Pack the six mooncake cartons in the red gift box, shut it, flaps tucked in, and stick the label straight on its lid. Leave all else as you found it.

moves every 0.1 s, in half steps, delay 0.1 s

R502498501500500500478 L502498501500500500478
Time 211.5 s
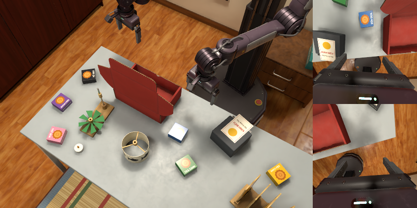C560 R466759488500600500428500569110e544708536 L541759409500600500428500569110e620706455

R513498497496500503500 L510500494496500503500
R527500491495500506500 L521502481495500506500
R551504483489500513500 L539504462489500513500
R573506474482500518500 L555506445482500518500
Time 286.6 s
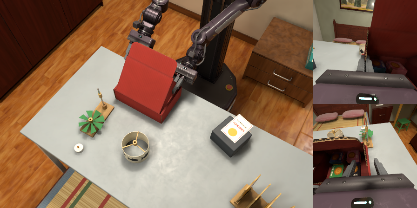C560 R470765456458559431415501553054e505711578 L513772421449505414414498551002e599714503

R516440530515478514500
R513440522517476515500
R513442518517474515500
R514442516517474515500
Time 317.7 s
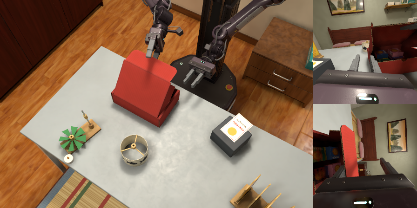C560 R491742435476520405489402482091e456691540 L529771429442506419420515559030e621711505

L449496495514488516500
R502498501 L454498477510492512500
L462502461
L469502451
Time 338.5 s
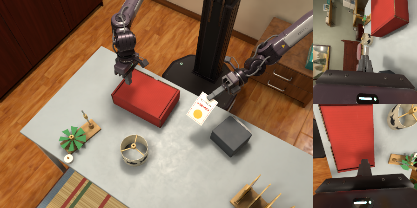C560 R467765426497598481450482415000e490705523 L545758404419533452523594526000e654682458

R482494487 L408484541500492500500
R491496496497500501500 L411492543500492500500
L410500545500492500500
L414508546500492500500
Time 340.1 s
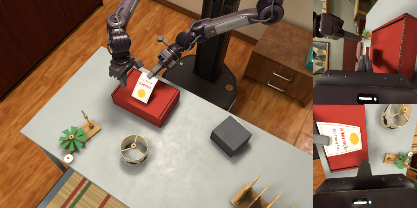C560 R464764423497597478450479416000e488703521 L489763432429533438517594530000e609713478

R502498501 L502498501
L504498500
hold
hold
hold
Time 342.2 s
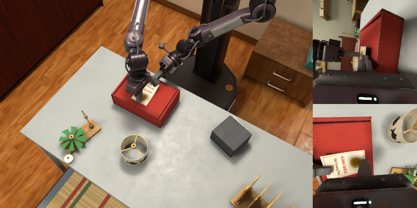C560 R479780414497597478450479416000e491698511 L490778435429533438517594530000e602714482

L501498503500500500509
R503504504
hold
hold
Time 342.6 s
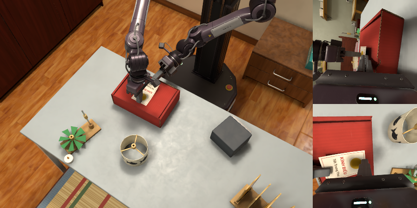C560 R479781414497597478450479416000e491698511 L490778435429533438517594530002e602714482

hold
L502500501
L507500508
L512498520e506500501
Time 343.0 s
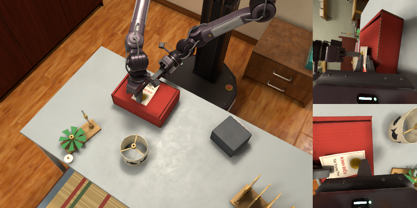C560 R479781414496597478450479416000e491698511 L490778436429533438517594530008e602714482

L521498533e517500506
L529502544e521502515
L531510545
L527516536
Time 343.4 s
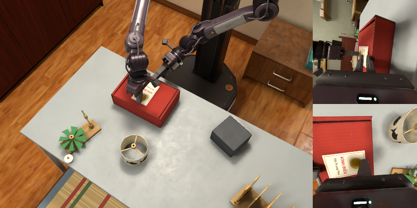C560 R479781414496597478450479416000e491698511 L494778442429533438518594530008e606714484

L516526517
L504532504
L499526497
L499516497
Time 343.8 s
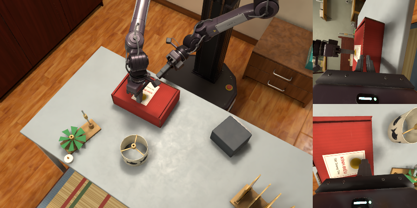C560 R479781414496597478450479416000e491698511 L498784447429533438517594530008e606714488

hold
L500500500
hold
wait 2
R506504510
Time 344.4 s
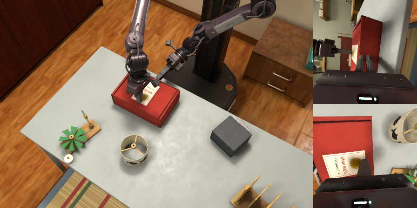C560 R479781414496597478450479416000e491698510 L498786446429533438517594530008e604714488

R512504517
R517506529
R522508540
R524510546
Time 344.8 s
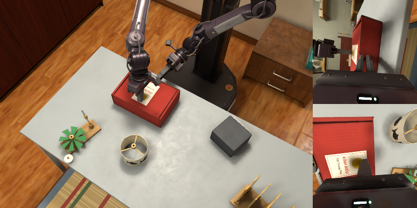C560 R480781416496597477450478416000e491700514 L498786446429533438517594530008e604714488

R526512547
R526514547
R527516545
R526516547
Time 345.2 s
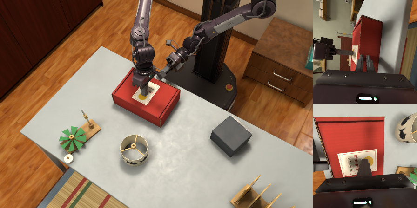C560 R485781424496597476451477416000e492706523 L498786447429533438517594530008e604714488

R527518549
R528518552
R527518549
R521518542
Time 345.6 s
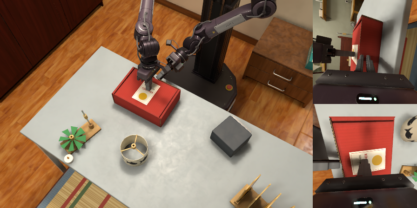C560 R489781431496597475450477416000e493709532 L498786447429533438517594530008e604714488

R517518533
R513518527
hold
hold
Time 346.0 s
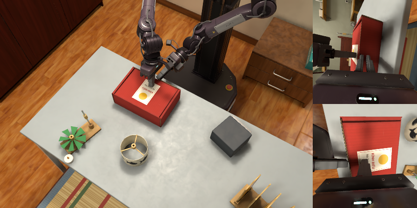C560 R491781435496597476451477416000e493711536 L498786447429533438517594530008e604714488

hold
R505502516 L502494505500500500540
R505488516 L508490515500498500540
R499466515501502498500 L517484524502498501540
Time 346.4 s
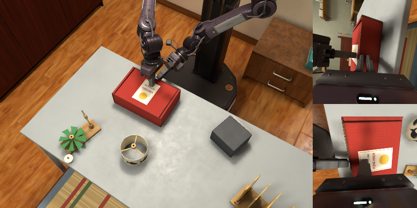C560 R492781436496597477451478416000e494711536 L498786447429533438517594530008e605714488

R493446514498506499540 L525480526505496503540
R480452535495516497540 L524478510510490507540
R468466555490524497540 L521476493513486509534
R455478571489530499540 L519476485518484509500
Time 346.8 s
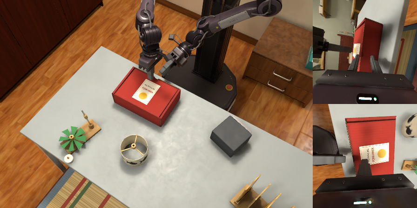C560 R490772440496597475445477419000e496713543 L503782451431534436514593535041e611714490

R450482578487534498533 L519474480519482512500
R449484580486534497500 L519474480519482512500
R451484580486534497500 L520476479520482510500
R452482579486536497500 L520476479519482512500
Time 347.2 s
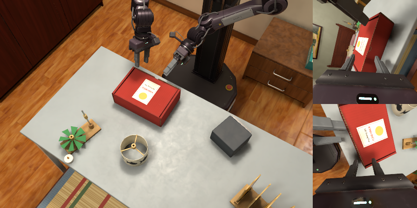C560 R478768459490594466425471441042e499713568 L507775446437539432499586550060e617713492

R452482579486536497500 L519474480517482511500
R451484580487534498500e534478575 L521474481518482509500
R451484580487534498500e542476568 L521476481519482512500
R451482580486534497500e545474561 L520476479519482512500
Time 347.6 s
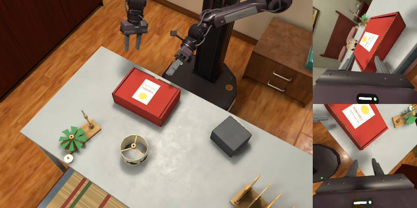C560 R468764475483591461413468463042e504709581 L511771442443543430487579560060e620713493

R451482580485534499500e547474553 L520476479519482512500
R451482580487536500500e552474544 L516478477519482512500
R451482580487536498500e553474533 L515480474520482510500
R451484580486534497500 L512482472520482510500
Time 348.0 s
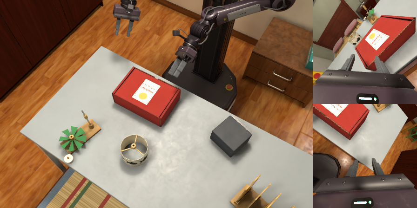C560 R457760493473586457406467491042e515704593 L514766437449549430471568568060e622712495

R451484580486534497500 L508484470517482511500
R450482582486534497500 L507480472517482511500
R452482583487534498500 L506476474519484512500
R452482583487536498500 L507474477520484510500
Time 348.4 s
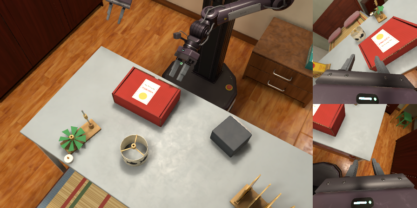C560 R445757511464582456407470520042e526698598 L516762431454555430457555572060e621712496

R452482581486536497500 L506472479520482510500
R452482583486534497500 L505472478519482512500
R449484584487534498500 L505474478519482512500
R449484584486534497500 L505474478519482512500e483504498
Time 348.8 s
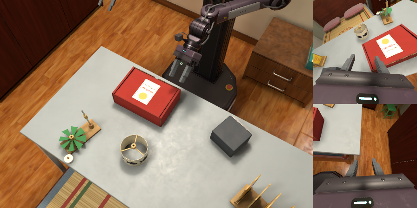C560 R434753529454579459415475547042e531695600 L517756425458562433443539572060e619713497

R452482583485534499500 L506474479519482512500
R453480584487536500500 L506474479520482510500
R453482584487536498500 L506472479520482510500
R451482585486534497500 L506472479517482511500
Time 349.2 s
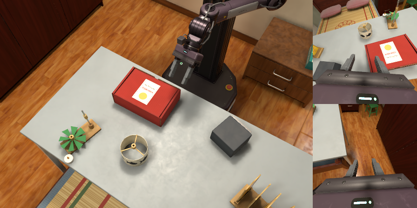C560 R423749548445575464431483570042e533694600 L518751420462568438431523568060e615714497

R452482583486534497500 L505474478517484511500
R452482581487534498500 L505474478519484512500
R456482579487532498500 L505474480518484509500
R467486562489526499500 L505480485514486507500
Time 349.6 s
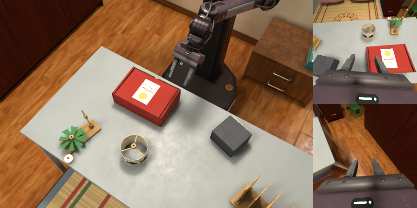C560 R411746566438573472452493587042e529695601 L518745415464574443421508560060e608714498

R479490541494518499500 L505486489508490506500
R492494521 L504492496504496504500
hold
L504500500500500500500
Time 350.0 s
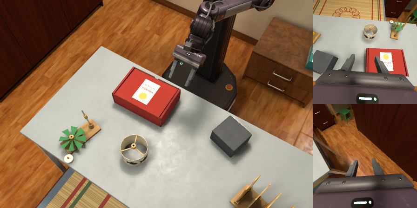C560 R405744576435572477464498593042e526696601 L519742413465576446416500555060e604715498

L503500499
R502498501
L502498501
B500499502
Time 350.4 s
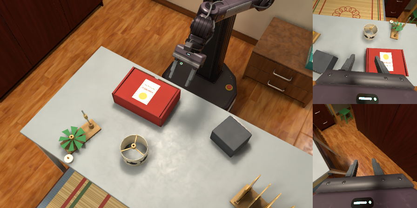C560 R406744576435572477464498593042e526696601 L519742413465576446416500555060e604715498

B499497507
B497494514
B496490522
B495487530
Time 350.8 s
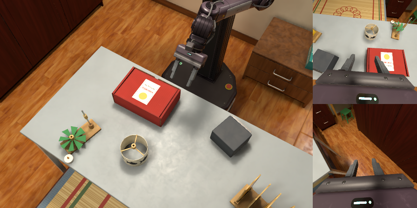C560 R404744573435572475462498593042e524696601 L521742413466577445415500553060e604715500

B494484537
B493481543
B492478549
B492476555
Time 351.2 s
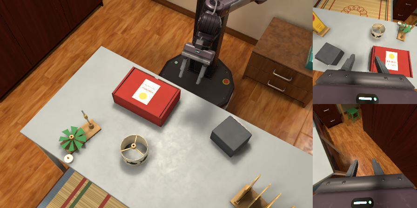C560 R395744559439572467451498587042e509696602 L532742415473576441409500542060e603715514

B491473561
B490471566
B490469570
B490468573
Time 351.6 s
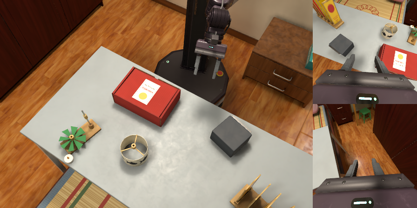C560 R387744539445572457437498577042e494696601 L546742420483577438403500526060e600715527

B489466576
B488465579
B488465580
B488464581
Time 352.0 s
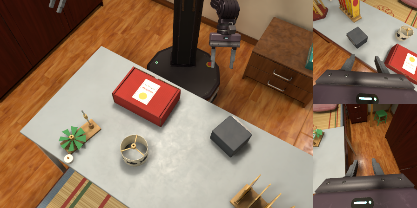C560 R381744510457572446420498561042e471696594 L564742430498576436400500503060e591715548

B489464581
B489464582
B489465580
B489465578
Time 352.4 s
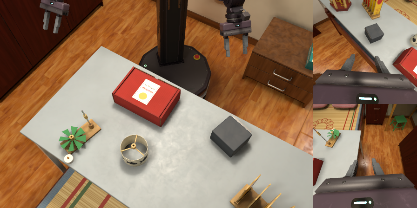C560 R383744477472572437408498539042e448696581 L579741446515576437403500477060e577715566

B489466576
B489468573
B490470568
B490472563
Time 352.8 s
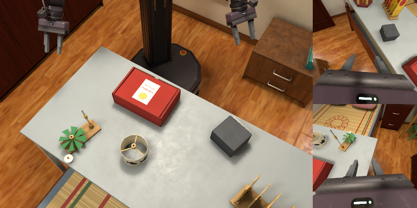C560 R392744448488572432401498516042e431696565 L590741464529576442411500455060e559715580

B491474559
B492477553
B493480547
B494482541
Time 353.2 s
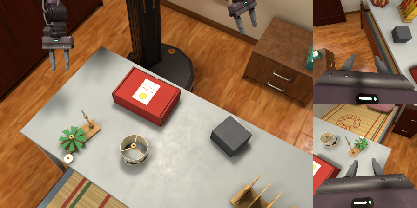C560 R404744427500572431400498498042e421696549 L595741479539576449420500439060e544715588

B494485534
B495488527
B497492520
B498495512
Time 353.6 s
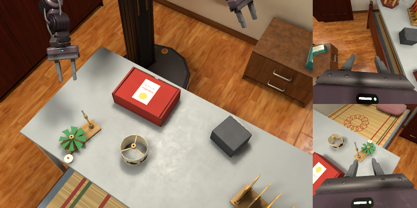C560 R412744416508572431401498487042e416696539 L597742489544576453428500431060e534715591

hold
hold
hold
R499502502 L499502502
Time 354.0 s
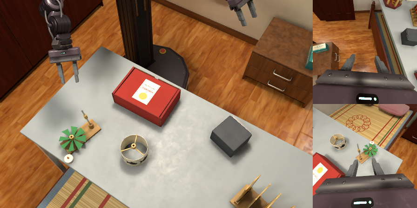C560 R414744414509572431401498485042e415696537 L598742491545576454429500430060e532715592

R499510502e499512497 L499510502e500512500
R499522502e498526499 L499524502e502526501
R501534503e500538500 L500536504e500538500
R501544503e502542501 L501544503e497542501
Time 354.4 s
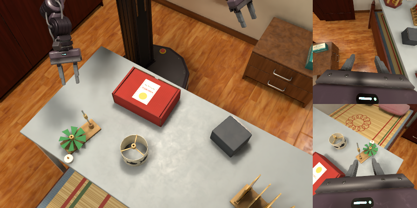C560 R414747414509572431401498485042e415699537 L598745490545576454429500430060e532717592

R501550503e503544499 L501550503e496542500
R501544503e503542499 L501546503e497540501
R498538504e500540500 L501540503e498540499
R498538504e500540500 L500538504e500540500
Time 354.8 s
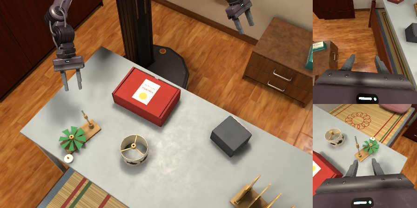C560 R415757414509572431401498485042e416708537 L598755490545576454429500430060e531726592

R501538503e500540500 L498538504e500540500
R501538503e500540500 L499538502e500540500
R499538502e498540499 L501538503e501540498
R499536502e498540499 L501538503e503540499
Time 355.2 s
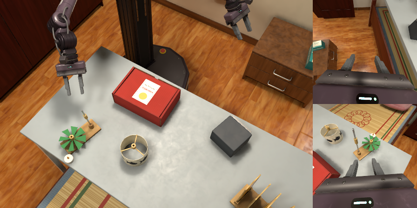C560 R414766414509572431401498485042e416717537 L598764491545576454429500430060e531735592

R501536503e500540500 L499538502e503540499
R501536503e500540500 L499536502e503540499
R501538503e500540500 L501538503e500540500
R499536502e498540499 L501536503e500540500
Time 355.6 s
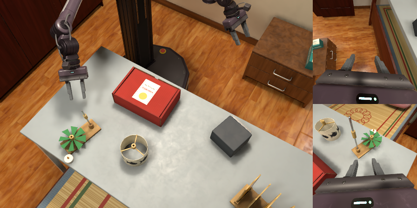C560 R414775414509572431401498485042e416726537 L598773490545577454429500430060e531744592

R498528504e496538498 L501528503e505540498
R500514504e496526500 L501516503e507530499
R501504503
hold
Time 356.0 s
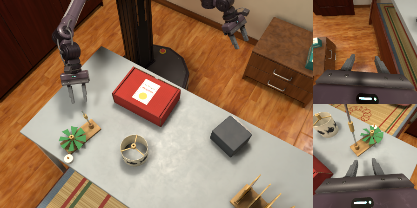C560 R414782414509572431401498485042e415734537 L598779490545576454429500430060e532752592

hold
hold
L499500502
R503498499
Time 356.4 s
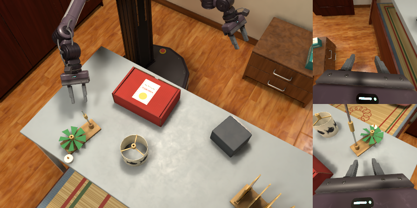C560 R414782414509572431401498485042e415734537 L598779491545576454429500430060e532752592

R509502491
R519506480498500499500
R530510468
R534514459499500497500
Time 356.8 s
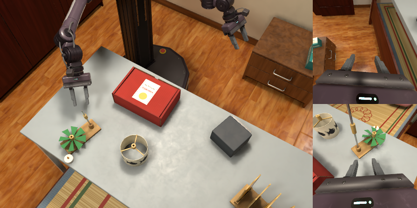C560 R418783409510572431401498485042e416736533 L598779491545576454429500430060e532752592

R537516454
R532520458498500499500
R524522461498500499500
R515526465
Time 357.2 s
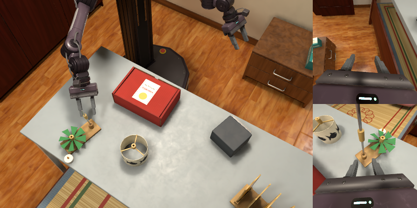C560 R425787400511571431401500484042e417739526 L598779490545576454429500430060e532752592

R508528470
R505526473
R505522478
R503516486
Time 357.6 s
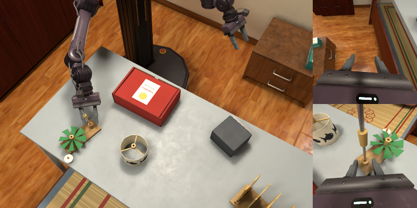C560 R427794393511571430401500484042e418741519 L598779490545576454429500430060e532752592

R502510492
R502504496
R500500500
hold
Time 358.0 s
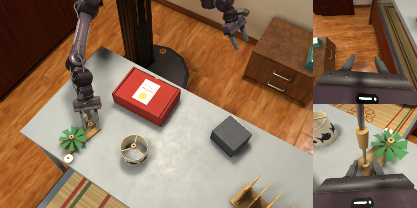C560 R427796390511571430401500484042e419742516 L598779490545576454429500430060e532752592

R499498502498500499475
hold
hold
hold
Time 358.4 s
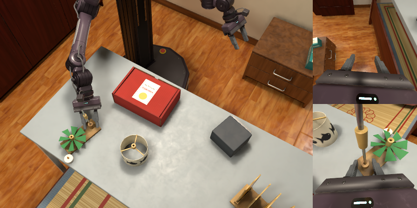C560 R427796390511571430401500484042e419742516 L598779490545576454429500430060e532752592

hold
hold
R501498503
hold
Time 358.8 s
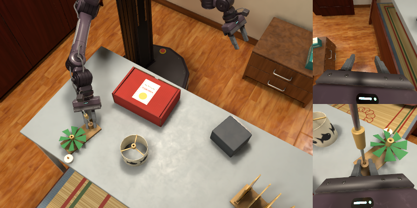C560 R427796390511570430401500485022e419742516 L598779490545576454429500430060e532752592

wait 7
R502498505
R505498507
R512496513
R515496519500498500500
